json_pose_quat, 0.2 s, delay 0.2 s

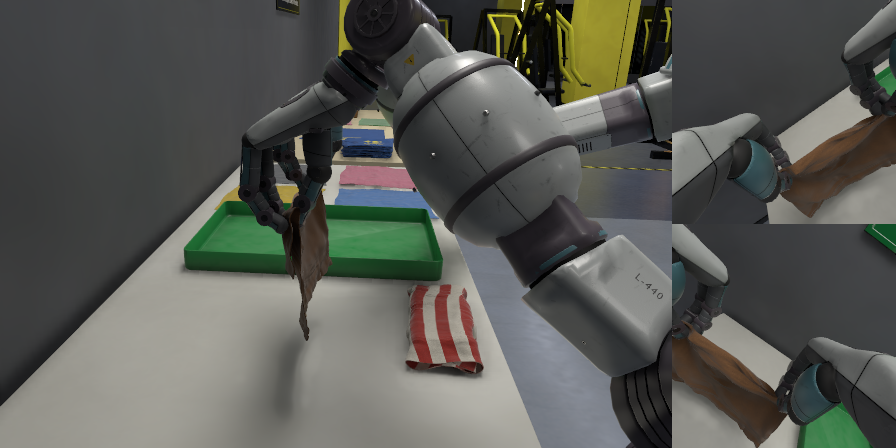R 799 25 248, 1 0 -100, 100 6 1, 0, tips 21 53 151, 30 66 153, 6 66 153. L 800 225 249, 1 0 -100, -100 4 -1, 0, tips 21 -49 152, 30 -67 154, 6 -64 153. Base. Camera 696 895 465, 6 -95 -32, -100 -7 2
{"right": {"position": [0.799, 0.025, 0.248], "rotation": [0.002, 0.685, 0.728, 0.004], "gripper": 0.000, "thumb": [0.021, 0.053, 0.151], "index": [0.030, 0.066, 0.153], "middle": [0.006, 0.066, 0.153]}, "left": {"position": [0.800, 0.225, 0.249], "rotation": [0.003, -0.693, 0.721, -0.004], "gripper": 0.000, "thumb": [0.021, -0.049, 0.152], "index": [0.030, -0.067, 0.154], "middle": [0.006, -0.064, 0.153]}, "base": [0.000, 0.000, 0.000]}

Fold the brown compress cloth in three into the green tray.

{"right": {"position": [0.799, 0.024, 0.248], "thumb": [0.023, 0.062, 0.147], "index": [0.029, 0.058, 0.150], "middle": [0.006, 0.065, 0.152]}, "left": {"position": [0.800, 0.224, 0.249], "rotation": [0.003, -0.693, 0.721, -0.003], "thumb": [0.023, -0.062, 0.147], "index": [0.029, -0.057, 0.150], "middle": [0.006, -0.062, 0.152]}, "base": [0.005, -0.046, 0.000]}
